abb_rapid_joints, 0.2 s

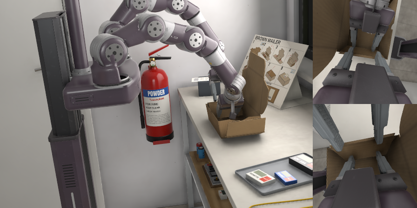R joints -22 70 30 46 71 43 -129, 501 142 36, -3 68 -73, 100 4 0, 66. L joints 13 45 41 63 44 46 -135, 496 176 94, 2 -51 -86, -100 -5 0, 67. Torso joints 788. Base. Camera 161 -1659 676, 2 95 -30, 99 -6 -10
T_ROB_R: MoveAbsJ [-21.7,70.3,29.6,45.9,71.0,43.1,-129.1], vmax, fine, tool0;
T_ROB_R: g_MoveTo 66.1;
T_ROB_L: MoveAbsJ [13.1,44.7,41.2,63.0,43.8,46.4,-135.5], vmax, fine, tool0;
T_ROB_L: g_MoveTo 66.9;
Set_torso [787.9];
Set_base [0.0,0.0,0.0];

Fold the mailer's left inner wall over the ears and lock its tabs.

T_ROB_R: MoveAbsJ [-21.7,69.7,29.9,46.2,71.1,43.1,-129.4], vmax, fine, tool0;
T_ROB_L: MoveAbsJ [13.0,44.5,41.5,63.1,44.1,46.2,-135.8], vmax, fine, tool0;
